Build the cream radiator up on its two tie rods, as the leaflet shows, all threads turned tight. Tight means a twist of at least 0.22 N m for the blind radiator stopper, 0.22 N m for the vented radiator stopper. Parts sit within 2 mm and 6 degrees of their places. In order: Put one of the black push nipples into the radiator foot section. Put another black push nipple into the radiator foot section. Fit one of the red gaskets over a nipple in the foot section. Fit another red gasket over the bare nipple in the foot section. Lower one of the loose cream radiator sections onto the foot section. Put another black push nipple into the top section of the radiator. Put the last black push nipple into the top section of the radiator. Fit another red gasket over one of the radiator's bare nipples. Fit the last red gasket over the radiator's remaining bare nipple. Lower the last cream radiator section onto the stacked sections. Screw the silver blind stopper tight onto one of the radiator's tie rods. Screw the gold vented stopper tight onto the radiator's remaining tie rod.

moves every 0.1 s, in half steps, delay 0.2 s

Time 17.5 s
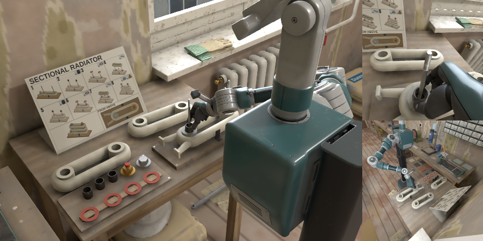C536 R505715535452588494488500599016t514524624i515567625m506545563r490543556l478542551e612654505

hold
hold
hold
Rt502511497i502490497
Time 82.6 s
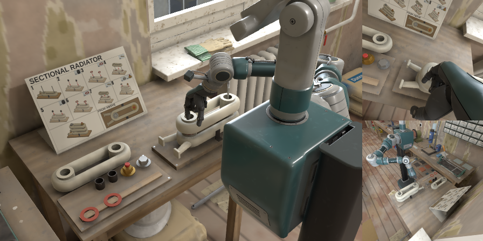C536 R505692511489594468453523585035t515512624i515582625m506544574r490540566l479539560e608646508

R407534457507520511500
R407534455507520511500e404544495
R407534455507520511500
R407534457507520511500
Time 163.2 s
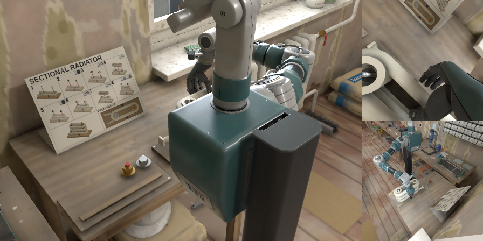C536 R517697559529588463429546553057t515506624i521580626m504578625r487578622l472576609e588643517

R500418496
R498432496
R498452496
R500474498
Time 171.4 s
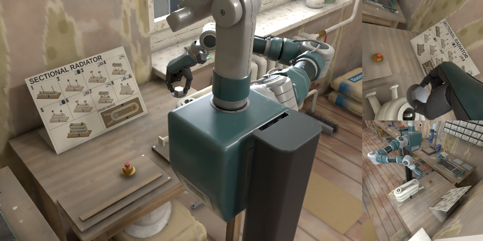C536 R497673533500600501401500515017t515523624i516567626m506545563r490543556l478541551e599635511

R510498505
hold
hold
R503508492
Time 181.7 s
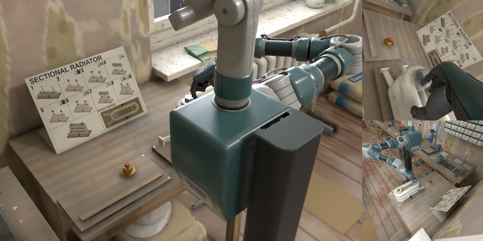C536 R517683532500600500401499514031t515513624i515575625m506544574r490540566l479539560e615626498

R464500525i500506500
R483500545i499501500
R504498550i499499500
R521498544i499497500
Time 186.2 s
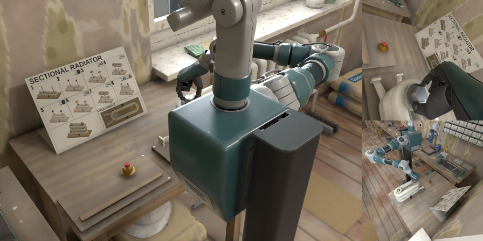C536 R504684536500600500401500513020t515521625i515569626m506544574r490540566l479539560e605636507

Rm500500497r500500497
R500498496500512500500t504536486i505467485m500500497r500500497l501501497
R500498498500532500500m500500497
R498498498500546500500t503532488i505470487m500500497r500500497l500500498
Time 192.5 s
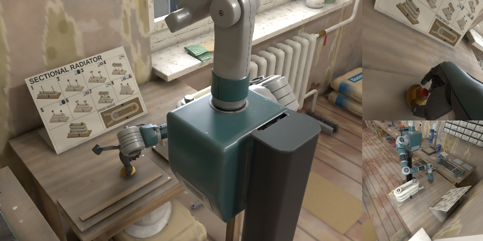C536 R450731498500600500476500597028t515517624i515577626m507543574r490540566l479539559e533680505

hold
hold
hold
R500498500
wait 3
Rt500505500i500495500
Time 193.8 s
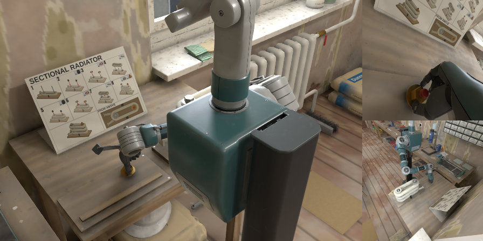C536 R450731498500600500476500597021t515521625i515571626m507543574r490540566l479539559e533679505

Ri500494500
Ri500494500
Rt500503500i500497499
Rt501509499i501493498m500500499r500500499l500500499
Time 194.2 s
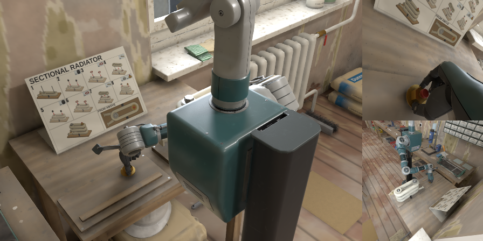C536 R450731498500600500476500597019t515519625i515565626m507543574r490540566l479539559e533679505

R500492498t501512498i501492497m500500497r500500497l500500498
R500476498t501513497i502490497l500500497
R506452504500498500500t501513498i502489497m500500497r500500497
R517430511500496500500t501513497i502487496m500500497r500500497l501501498
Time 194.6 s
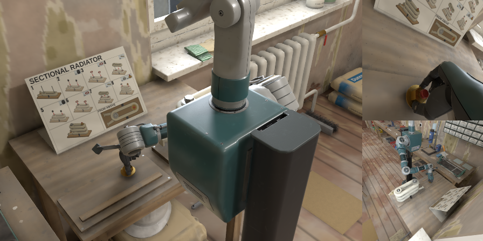C536 R450730498500600500476500597017t515521624i515563625m507543572r490540564l479539558e533679505

R532418522500492500500t501514497i502486496m500500497r500500497l501501498e533460537
R548416536500488500500t501515497i502485495m500500497r500500497l501501498e553450544
R559418544500486500500
R565420547500486500500m500500497r500501497l500500498
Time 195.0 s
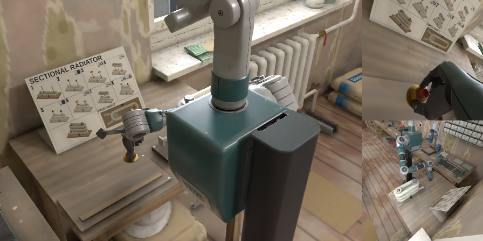C536 R454716502500600500472500596016t515522624i516563626m507543568r490540561l479540555e537674510

R565420547502486500500
R563420547502484500500m500500497l500500498
R563420547500484498500e585440518
R563422547500484498500m500501498r499501498l500501499e587436512
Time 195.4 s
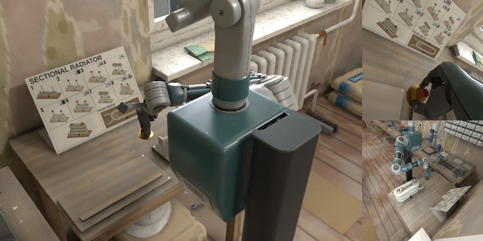C536 R468699512499600500462500592016t515522624i516563625m507543565r490541558l479540553e553664517

R565422547500486500500e588438502
R565422547500486500500e591440495
R569426549500484500500
R570434551500484500500
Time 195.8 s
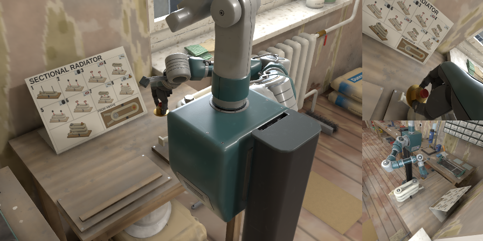C536 R482683523500600500452500588016t515522624i516563625m507544563r490542556l478541551e571651520

R576444556500484500500
R582456560500484500500
R586470564500484500500
R588484564500484500500
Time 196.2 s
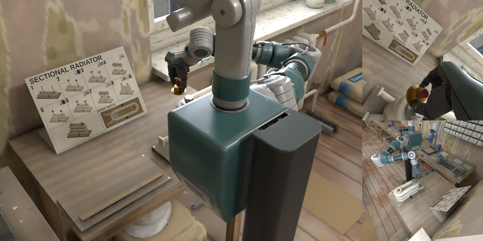C536 R497670535500600500442500581016t515522624i516563625m507544563r490542556l478541551e591640516

R588494564500484500500
R588502564502486500500
R587506566502486500500
R588508564502484498500
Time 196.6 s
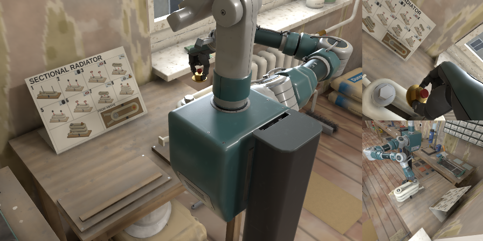C536 R515667550500600499433500574016t515522624i516563625m507544563r490542556l478541551e608630505

R584506562500486498500
R576506556500488500500
R563506545502488500500
R546502531502492498500
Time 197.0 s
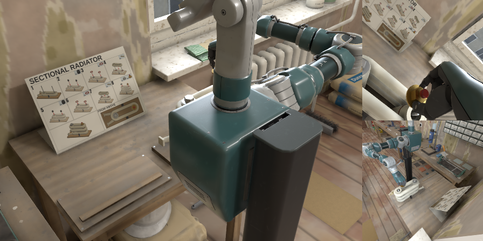C536 R533669564500600499426500567016t515522624i516563625m507544563r490542556l478541551e616624497

R527500518500496498500t502516497m500501500r500501500
R510498505500498500500
R502498498
hold
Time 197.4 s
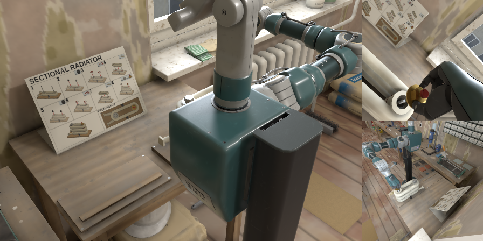C536 R542670571500600500422500563017t515522624i516563625m507545563r490542556l478541551e617623496

hold
R499506490
R499516484
R499524482
R499526486
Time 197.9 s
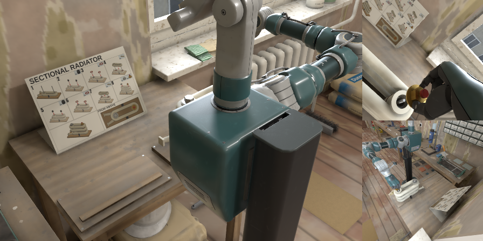C536 R542671570500600500422500563017t515522625i516563625m507545563r490543556l478541551e617623496

R499526490
R499520492
R500512494
hold
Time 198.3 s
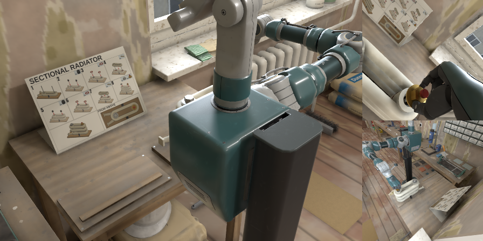C536 R542677568500600500422500563017t515522625i516563625m507545563r490543556l478541551e618622494

hold
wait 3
R498500498
R498502498
R498506498
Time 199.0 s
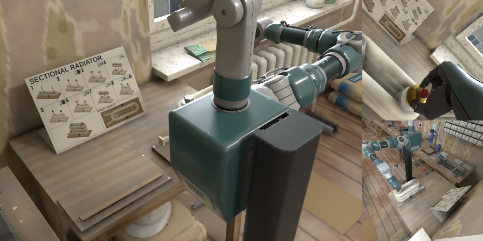C536 R542679568500600500422500563017t515522625i516563625m507545563r490543556l478541551e618621494

R498508498
R498510498
R500510496
R500510496
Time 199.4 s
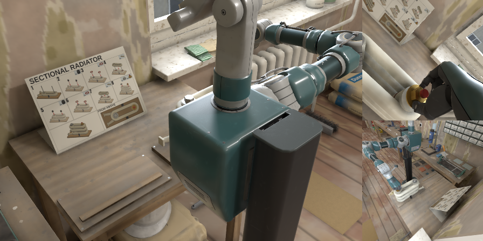C536 R542680568500600500422500563017t515522625i516563625m507545563r490543556l478541551e618622495

R500508496
R498508496
R498506496
R498504496t503516496i501486496
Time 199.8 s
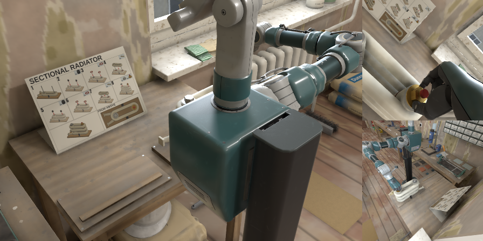C536 R542683568500600500422500563017t515522625i516563625m507545563r490543556l478541551e618622495

hold
R498498498
hold
hold
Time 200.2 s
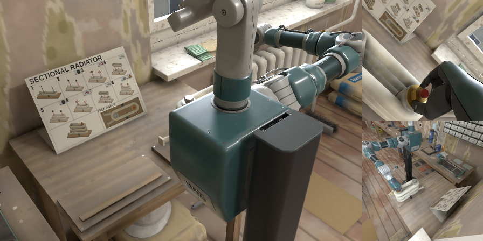C536 R542683568500600500422500563017t515522624i515563625m507545563r490543556l478541551e618622495

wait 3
R500498496t502514497i502488496
R500496494t501506499i501495499
R500496494t500499500i500501500
R505496492
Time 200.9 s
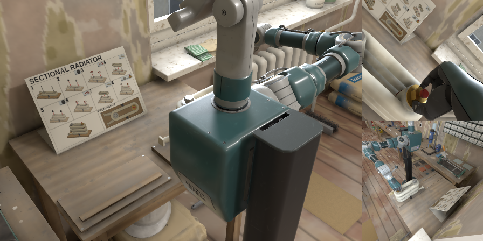C536 R542683568500600500422500563017t516522624i515563626m507545563r490543556l478541551e618622495

R515496483t500498500i500501500
R528496478t500497500i500501500
R541498489t500495500i500500499
R548500503t500491500i501504498m500499505r500499504l500499504
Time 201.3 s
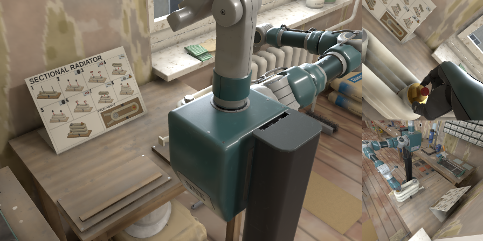C536 R544683566500600500422500563023t515520624i514572627m507545563r490543556l478541551e619621493

R546502499500500498500t500490500i501503498m500499506l500499503
R535500481t500494500i502501498m500500506r500497504l501497504
R513498461t500499500m499500506r500499505l501499504
R491498451t500502500i502495499m499499505r500499505
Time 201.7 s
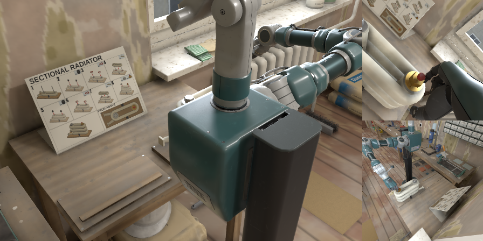C536 R552683566500600500422500563039t515511624i514585625m507544568r490541560l478540554e621617489

R467498454i503494500r500501503l500501503
R449500460r500500502l500500502
R441502484i503504501m500500501
R457502515i502508501
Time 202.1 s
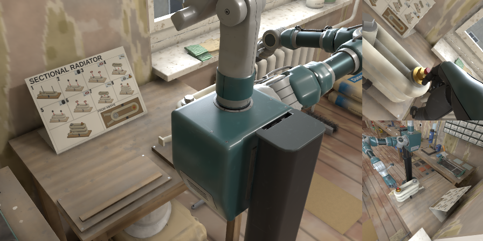C536 R553682559500600500423500564032t515512624i514574624m506543573r490540565l479539559e624612484

R483504539i501507501
R509502543i499502501
R528498534
R537496521i498498500
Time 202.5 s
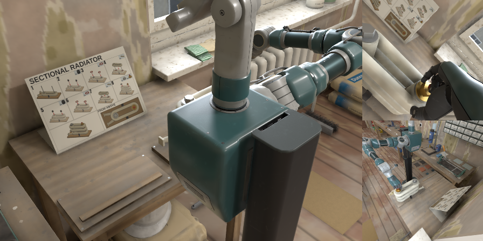C536 R545683562500600500422500562035t515512624i517582625m506543574r490540566l478539559e621616490

R540498501i498495500
R533498482i498494500
R515498461i499492500
R493498451
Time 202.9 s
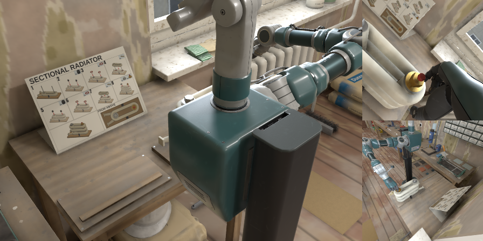C536 R552683566500600500422500562038t515512624i514586625m506543574r490540566l478539559e621617490

R469500452i502492500
R449502460i502497500
R445502484i502503500
R459502513i501508501
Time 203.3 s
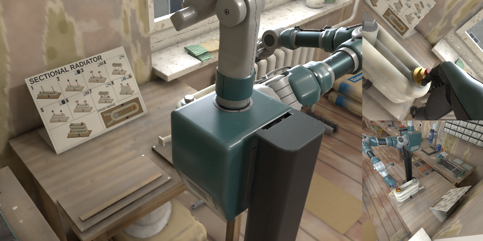C536 R553683559500600500423500564031t515512624i514572625m506543574r490540566l478539559e624612485

R483504535i500509501
R507502545i499510501
R527500538i498509500
R540500525
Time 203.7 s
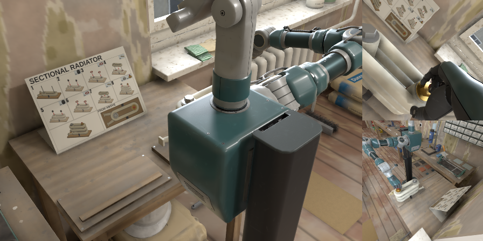C536 R545683562500600500422500562034t515512624i517578626m506543574r490540566l478539559e621616490

R540498501
R532496480i500497500
R511498463i500496500
R491500451i501492500
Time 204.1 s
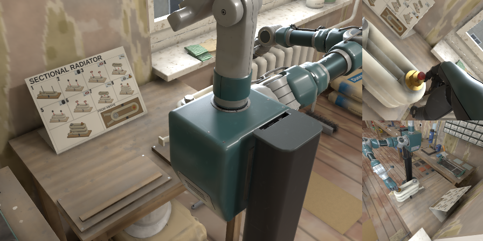C536 R553683566500600500422500563038t515512624i514587625m506543574r490540566l478539559e621616490

R469500452i503492500
R449500458i503494500
R441500482
R453504513i502507501
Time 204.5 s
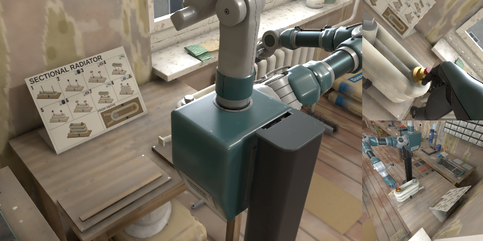C536 R553683559500600500423500564032t515512624i514574625m506543574r490540566l478539559e624611485

R481506537i501508501
R507504545i500505500
R527498536i498503500
R540496523i498500500
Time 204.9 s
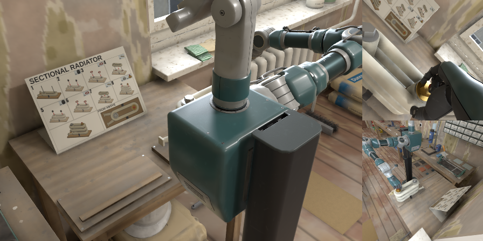C536 R545684562500600500422500562034t515512624i518580626m506543574r490540566l478539559e621616490

R540498501i498497500
R532498480i499495500
R513498461i499493500
R493498451i500492500
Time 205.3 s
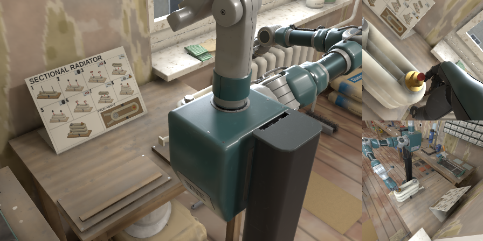C536 R552684566500600500422500562038t515512624i515586625m506543574r490540566l478539559e621616490

R469500452
R449500458i502496500
R443502482i502503500
R457504513i501508501
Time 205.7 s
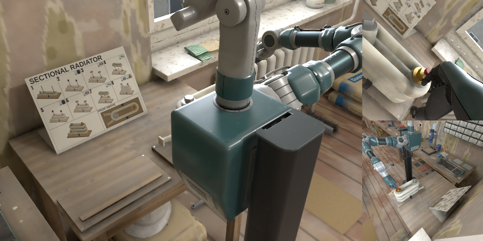C536 R553683559500600500423500564031t515512624i514573625m506543574r490540566l478539559e623611485

R483504535i500509501
R501502544i499509501
R495500540i499508500
R482500529i498504500
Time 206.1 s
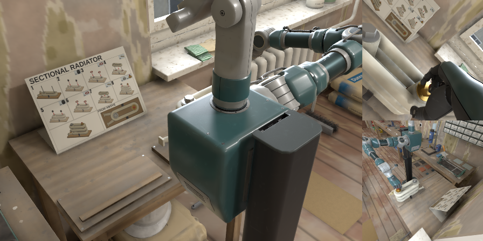C536 R545684562500600500422500562034t515512624i517579626m506543574r490540566l478539559e621615490

R479498513i499500500
Ri500498500
hold
Ri500498500
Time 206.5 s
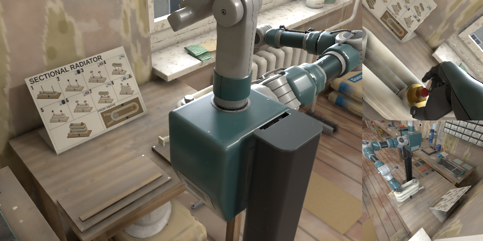C536 R543684568500600500422500562036t515512624i515584626m506543574r490540566l478539559e618621495

hold
hold
R513498487
R527498482
R541496493
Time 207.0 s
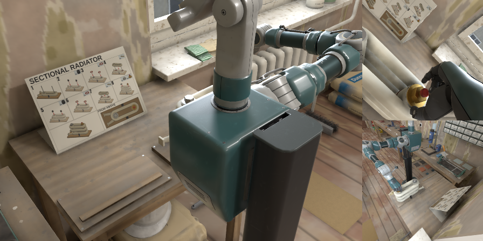C536 R543684567500600500422500562035t515512624i515581626m506543574r490540566l478539559e618621495

R543498509
R542500501
R534500480i501495500
R513496459i500498500
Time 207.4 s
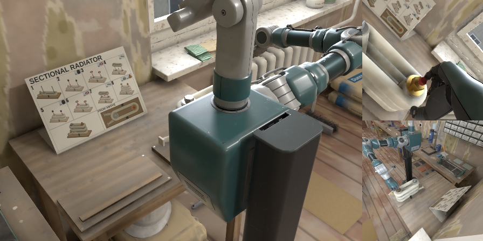C536 R550684567500600500422500562037t515512624i515585626m506543574r490540566l478539559e620617491

R490498449
R466500449
R447500460
R443500488i502505500
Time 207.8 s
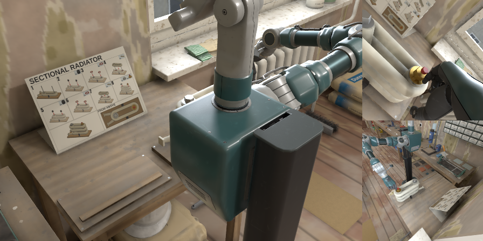C536 R555684562500600501423500563034t515512624i513579625m506543574r490540566l478539559e623611486

R455502519i501507500
R481502539
R509500547i500501500
R531498540i499499500
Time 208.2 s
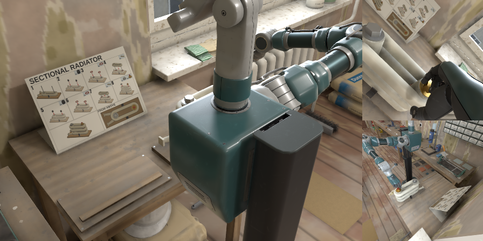C536 R545684558500600500422500563035t515512624i516581626m506543574r490540566l478539559e621613489

R542496525
R544496501i499495500
R534498478
R511500459
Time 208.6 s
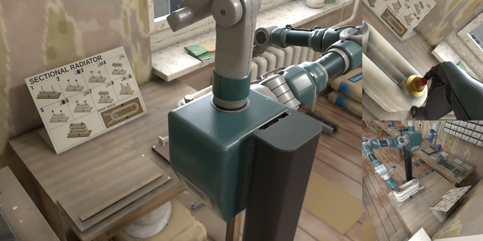C536 R550684567500600500422500562036t515512624i515583626m506543574r490540566l478539559e620616491

R490500449e512484477
R465500451i501498500e505494490
R447500460i502501500
R443500488i502505500
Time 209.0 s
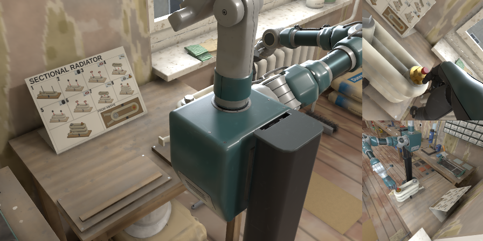C536 R555684561500600501423500563034t515512624i513579625m506543574r490540566l478539559e623611486

R457502517i501507500
R483502539i500504500
R509500547
R529498540i499500500
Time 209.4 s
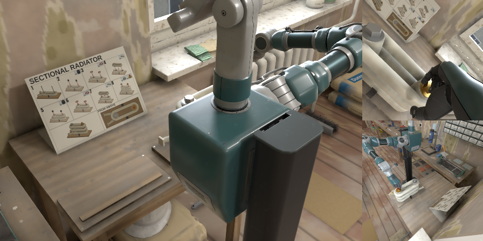C536 R545684558500600500422500562034t515512624i516580625m506543574r490540566l478539559e621613489

R542498525
R546498501i499496500
R535498481i500497500
R511498459
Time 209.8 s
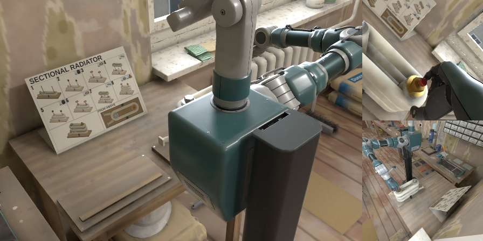C536 R550684567500600500422500562036t515512624i515583625m506543574r490540566l478539559e620616491

R488498449
R465500451i502500500
R447500458
R437504479
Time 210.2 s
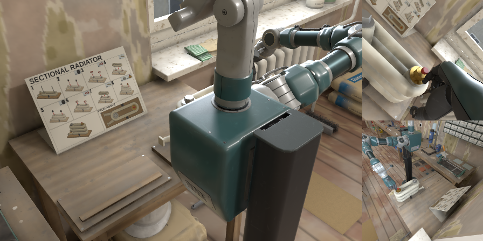C536 R555684562500600501423500563034t515512624i513580625m506543574r490540566l478539559e623610486

R453502515i501509501
R481504539i500504501
R505502548i499500500
R497498540
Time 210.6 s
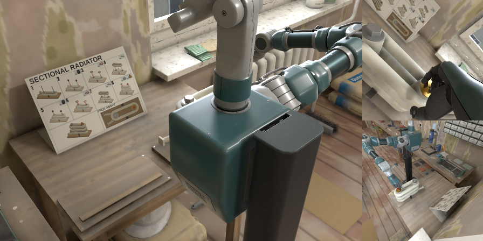C536 R545684558500600500422500562035t515512624i516581625m506543574r490540566l478539559e621613489

R482498523
R481496509
R490498501
hold
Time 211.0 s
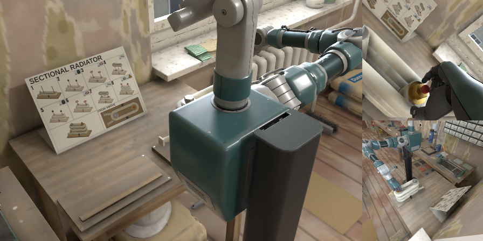C536 R544684567500600500422500562035t515512624i515582625m506543574r490540566l478539559e618619494

hold
hold
hold
Rt500505500i500495500
R500498496
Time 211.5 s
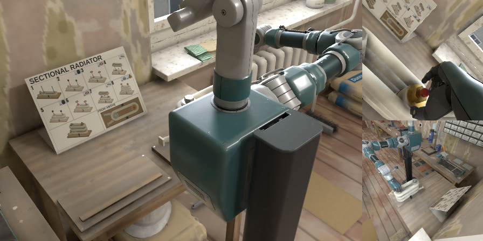C536 R543684567500600500422500562035t515512624i515581625m506543574r490540566l478539559e618620495

Ri500495500
Rt500504500i500495500
Rt500504500i500495500
Rt500504500i500495500
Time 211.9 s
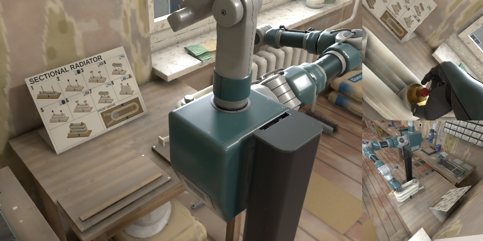C536 R543684567500600500422500562028t515517624i515576625m506543574r490540566l478539559e618620495

Rt500504500i500495500
Rt500504500i500495500
Rt500504500i500495500
Rt500505500i500495500
